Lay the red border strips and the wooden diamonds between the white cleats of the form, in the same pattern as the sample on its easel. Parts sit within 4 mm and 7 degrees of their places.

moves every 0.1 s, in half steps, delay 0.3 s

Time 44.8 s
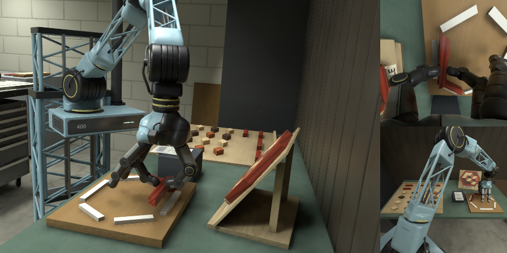C512 R489574429500600500403500523012t500481658i530609669m500516661r470608669e466454531

R502508501
R500510500
R500512500
R500512500
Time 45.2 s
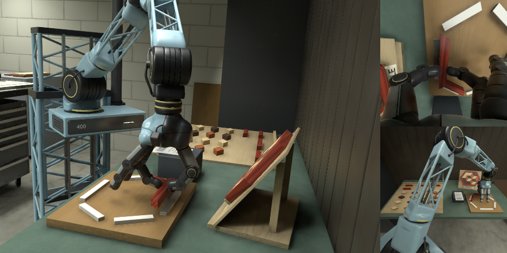C512 R490575430500600500403500524012t500481658i530609669m500516661r470608669e467454531

R498510499
R500508500
R502506501
R503506504
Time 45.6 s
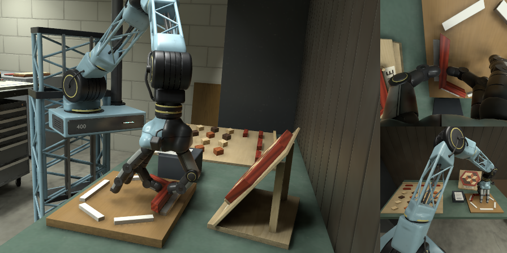C512 R490578430500600500403500524012t500481658i530609669m500516661r470608669e467455531

R503506504
R503506504
R502508501
R500500500
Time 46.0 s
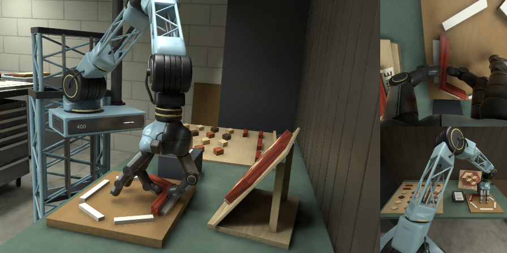C512 R490579430499600500403500524012t500481658i530609669m500516661r470608669e468456530

hold
R500498500
hold
hold
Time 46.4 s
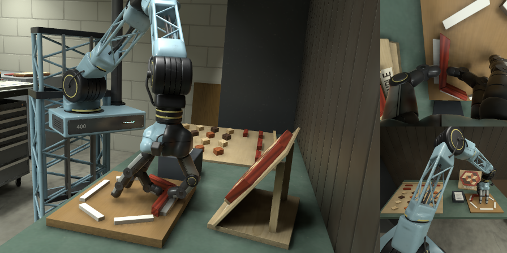C512 R490580430499600500403500524012t500481658i530609669m500516661r470608669e468456530

hold
hold
Rt500501500m500498499
Rt500499500m500501500
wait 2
Rt500498500i500502499m500502500r500502499
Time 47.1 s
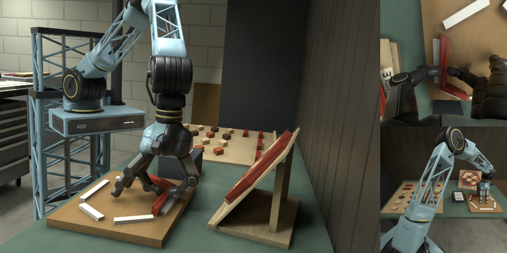C512 R490580430500600500403500524012t500481658i530609669m500516661r470608669e468456530

R500500500t500497500i500509494m500503500r500509494
Ri500512492r500512491
Ri500511492r500511491
Ri500506494r500508494
